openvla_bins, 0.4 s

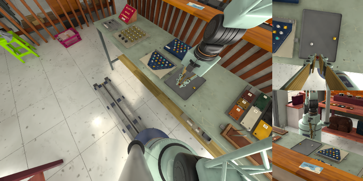R 300 -49 608, 1 46 89, 62 69 -37, 14. Camera 1457, 0 -45 -89

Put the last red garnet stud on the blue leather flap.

88 69 154 128 128 128 0
